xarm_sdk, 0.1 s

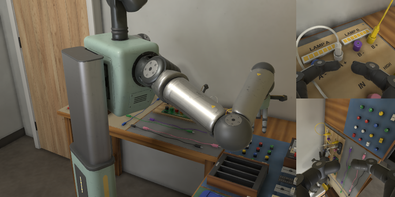R 479 -342 286, 56 44 -70, -48 -52 -71, 16, tips 0 -18 129, 23 102 129, 0 16 130, -23 102 129. L 705 105 57, 83 -17 -53, -19 -98 1, 16, tips 0 18 129, 23 -102 130, 0 -16 131, -23 -103 129. Base. Camera -535 -1059 849, 51 76 -40, 82 -57 -3
right.set_servo_cartesian([479.1, -342.2, 285.6, -135.0, -4.4, -47.2])
right.set_gripper_position(105)
right.move_thumb(0.0, -17.5, 128.5)
right.move_index(23.0, 102.5, 129.2)
right.move_middle(0.0, 15.8, 130.4)
right.move_ring(-23.0, 102.1, 129.2)
left.set_servo_cartesian([705.3, 105.5, 57.2, 178.8, -57.9, -9.9])
left.set_gripper_position(108)
left.move_thumb(0.0, 17.6, 129.0)
left.move_index(23.0, -101.9, 129.5)
left.move_middle(0.0, -16.2, 130.9)
left.move_ring(-23.0, -102.9, 128.8)
base.move(0.0, 0.0, 0.0)

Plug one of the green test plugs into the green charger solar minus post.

right.set_servo_cartesian([479.2, -342.2, 285.5, -135.0, -4.4, -47.2])
right.move_thumb(0.0, -18.2, 128.7)
right.move_index(23.0, 102.3, 129.6)
right.move_middle(0.0, 16.1, 130.5)
right.move_ring(-23.0, 102.2, 129.6)
left.set_servo_cartesian([699.7, 104.0, 58.2, 178.7, -57.8, -9.8])
left.move_thumb(0.0, 17.4, 128.9)
left.move_index(23.0, -102.2, 129.3)
left.move_middle(0.0, -16.5, 131.0)
left.move_ring(-23.0, -103.6, 128.4)
base.move(0.0, 0.1, 0.0)
